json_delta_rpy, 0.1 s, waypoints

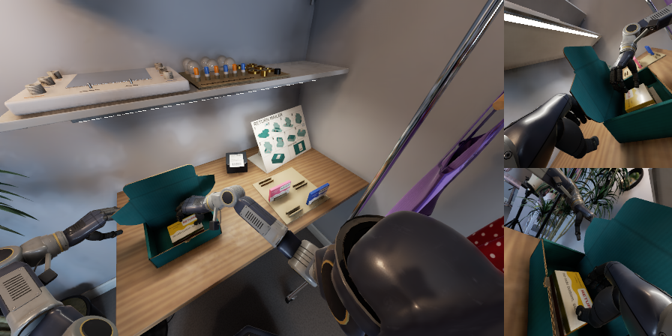R 554 -28 69, 22 30 -93, 56 74 37, 43, tips 16 20 124, 21 78 125, 4 78 125, -12 78 121, -27 81 109. L 619 177 115, 24 -53 -81, -34 74 -58, 33, tips 14 -23 124, 21 -70 125, 4 -70 125, -13 -72 122, -28 -73 110. Base. Camera 105 -44 651, 66 -40 -64, -52 -86 0

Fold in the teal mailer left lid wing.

{"right": {"position": {"x": -0.4, "y": 1.4, "z": -8.9}, "rotation": {"roll": 0.0, "pitch": 0.1, "yaw": 0.1}, "grip": 0.57, "thumb": {"thumb_x": -1.2, "thumb_y": -12.1, "thumb_z": 0.7}, "index": {"index_x": 0.0, "index_y": 1.0, "index_z": 0.3}, "middle": {"middle_x": 0.0, "middle_y": 0.2, "middle_z": 0.0}, "ring": {"ring_x": 0.0, "ring_y": 0.3, "ring_z": 0.0}}, "left": {"position": {"x": -19.9, "y": -8.5, "z": 0.4}, "rotation": {"roll": -0.8, "pitch": -0.1, "yaw": 3.0}, "grip": 0.33, "thumb": {"thumb_x": -0.1, "thumb_y": -0.1, "thumb_z": -0.6}, "index": {"index_x": 0.0, "index_y": -0.9, "index_z": 0.0}, "little": {"little_x": 0.1, "little_y": 0.0, "little_z": 0.0}}, "base": {"forward": -0.2, "left": -0.1, "turn_left": 0.0}}
